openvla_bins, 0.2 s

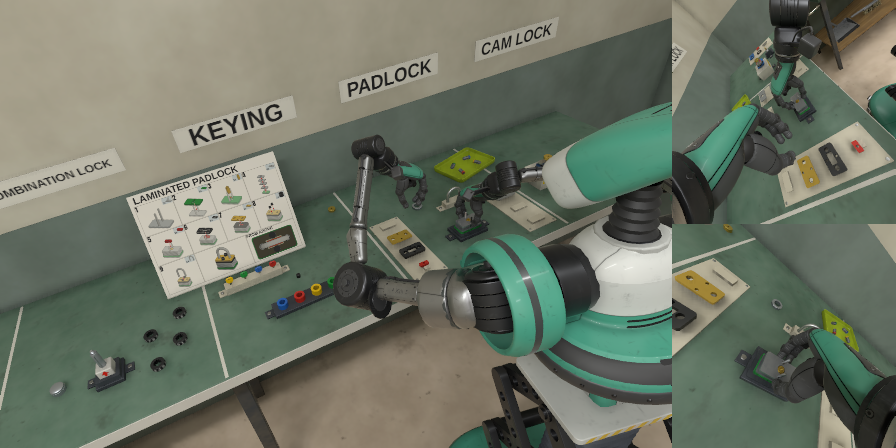R 385 -15 1215, 11 77 62, -40 -54 74, 31, tips 14 24 124, 24 70 125, 7 71 125, -10 43 56, -22 42 51. L 203 -60 1127, 13 77 63, -90 35 -24, 19, tips 15 -30 124, 24 -64 126, 6 -64 125, -10 -40 66, -22 -39 59. Camera 1701, -13 -77 -62

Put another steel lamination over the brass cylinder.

128 131 131 128 128 128 44 128 127 129 128 128 128 128 129 129 128 128 128 128 128 128 128 128 128 128 128 128 50 128 128 128 128 128 128 128 128 128 128 128 128 128 128 128
